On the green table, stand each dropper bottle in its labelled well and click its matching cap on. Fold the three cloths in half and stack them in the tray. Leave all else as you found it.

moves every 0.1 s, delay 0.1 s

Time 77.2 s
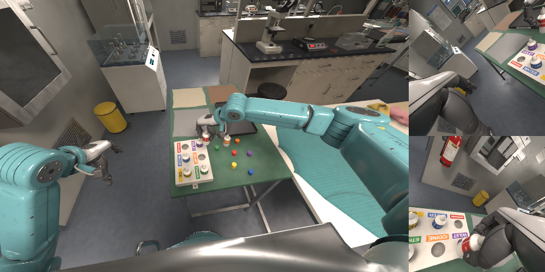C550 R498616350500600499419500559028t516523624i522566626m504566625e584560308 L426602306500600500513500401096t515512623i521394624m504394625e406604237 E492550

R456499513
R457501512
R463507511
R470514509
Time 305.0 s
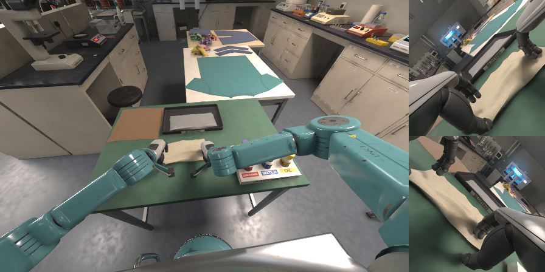C550 R503629327498600508479492597044t515518625i521577626m504577625e581566305 L459622325498599516501516401046t515484625i521423625m504423625e401595252 E492550

R500500502498500499500t500493500
R500498503497499499500
R499497505496499499500t500497500
R499496506496500499500t500503500
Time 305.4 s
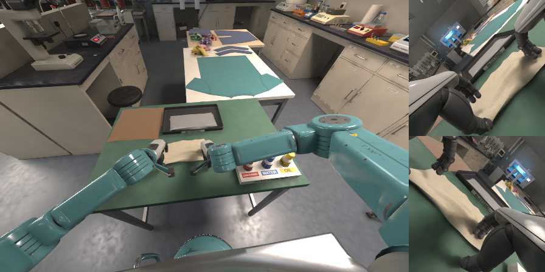C550 R503628328500600504478496598050t515512625i521577626m504577625e581565306 L459622325498599516501516401046t515484625i521423625m504423625e401595252 E492550

R499498506496500499500t500505500
R499501505495500500500
R500503505496500500500
R500503505496500500500
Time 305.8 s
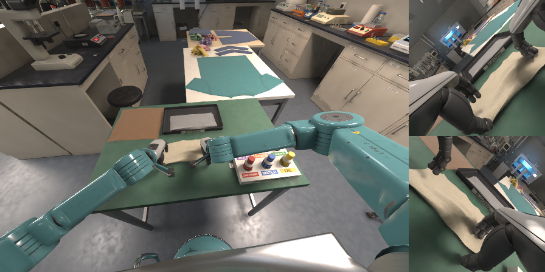C550 R503629330500600498478502598046t515516625i521577626m504577625e580564306 L459622325498599516501516401046t515484625i521423625m504423625e401595252 E492550

R500503503497500499500
R500502502
hold
hold
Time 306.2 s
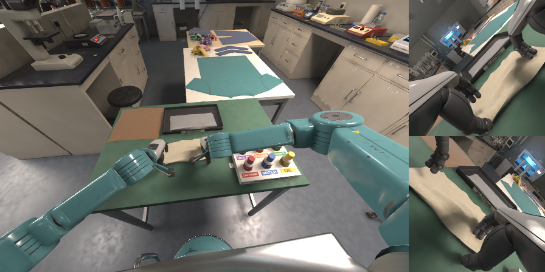C550 R503629331501600495478505598045t515516625i521576625m504575625e580563307 L459622325498599516501516401046t515484625i521423625m504423625e401595252 E492550

hold
Rm500502501
Rm500503501
R500502500499500500500
hold
Ri501502500
Rm501504501
hold
hold
Ri500501500m500504501
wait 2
R500502499m500505501
R500502497
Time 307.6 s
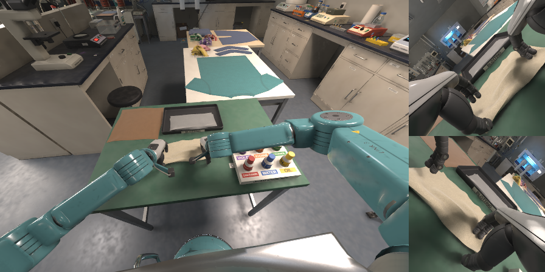C550 R503629331501600495479505598045t515516625i522577625m504576625e580563307 L459622325498599516501516401046t515484625i521423625m504423625e401595253 E492550

R501502496
R501502495i499500500
R501502494m500502501
R501502493i500499500
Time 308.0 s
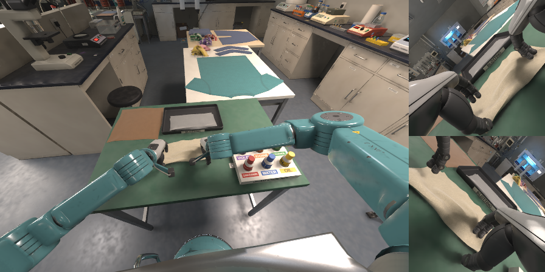C550 R503629330501600495478505598048t515516625i521578625m504580626e580564307 L459622325498599516501516401046t515484625i521423625m504423625e401595252 E492550

R501502493m500498500
R501503494m500497500
R501503495m500496500
Rm500495500
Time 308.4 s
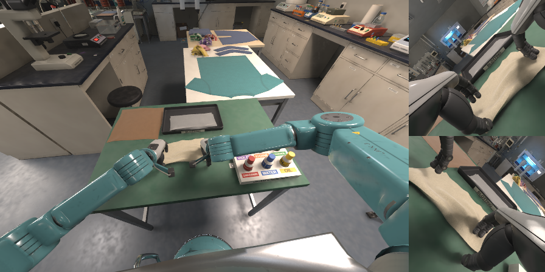C550 R503629328501600495478505598048t515516625i521577625m504581626e581564306 L459622325498599516501516401046t515484625i521423625m504423625e401595252 E492550

Rm500495500
Rm500495500
hold
Rm500496499
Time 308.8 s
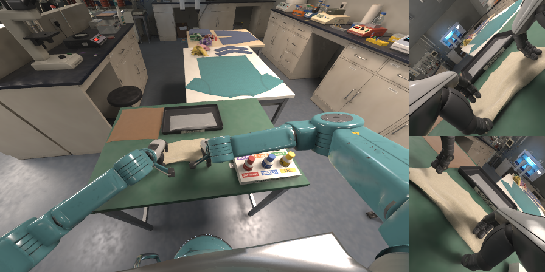C550 R503629328501600495478505597046t515516625i521577625m504577626e581564306 L459622325498599516501516401046t515484625i521423625m504423625e401595252 E492550

hold
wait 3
R500501499500500500500m500499500 L500501500499500500500t500497500i500502500m500502500
Lt500494500i500505500m500505500
R500502499501500500500m500500501 L500502499498500500500i500505500
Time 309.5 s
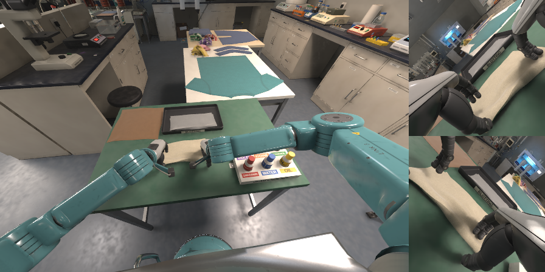C550 R503629328501600495478505598045t515516625i521577625m504575625e581564306 L459622325498599515501515401042t515482625i521425625m504425625e401595253 E492550

L500504498497500499500t500496499i500502500m500501500
R500502498502500500500 L500505499496500499500t500491498i500506499m500503499
R500502498502500500500m500501500 L500505499495500500500t499500500i500501500m500501500
R500502499502500500500 L500505499496500500500
